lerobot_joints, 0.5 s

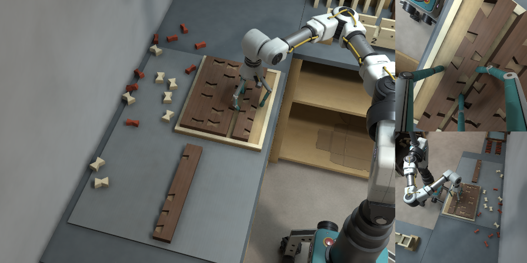R joints 92 67 -78 124 90 -96 57, 528 -307 839, 1 -1 -100, 100 -1 1, 91, tips 0 -56 199, 42 24 199, -44 26 199. Torso joints 225. Base. Camera 389 1012 2259, 15 -61 -78, -96 -27 2
{"j1.pos": 91.9, "j2.pos": 67.0, "j3.pos": -78.1, "j4.pos": 124.2, "j5.pos": 89.6, "j6.pos": -96.0, "j7.pos": 57.4, "grip.pos": 52, "thumb_x.pos": 0.0, "thumb_y.pos": -56.2, "thumb_z.pos": 199.3, "index_x.pos": 42.3, "index_y.pos": 23.9, "index_z.pos": 199.1, "middle_x.pos": -44.2, "middle_y.pos": 26.0, "middle_z.pos": 199.2, "t1.pos": 225.4, "forward.pos": 0.0, "left.pos": 0.0, "turn_left.pos": 0.0}

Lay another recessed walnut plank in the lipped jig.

{"j1.pos": 91.8, "j2.pos": 67.4, "j3.pos": -78.0, "j4.pos": 125.3, "j5.pos": 88.8, "j6.pos": -95.6, "j7.pos": 57.9, "grip.pos": 50, "thumb_x.pos": 0.0, "thumb_y.pos": -49.6, "thumb_z.pos": 199.3, "index_x.pos": 44.6, "index_y.pos": 26.1, "index_z.pos": 199.2, "middle_x.pos": -43.4, "middle_y.pos": 25.7, "middle_z.pos": 199.2, "t1.pos": 225.4, "forward.pos": 0.1, "left.pos": 0.0, "turn_left.pos": 0.0}
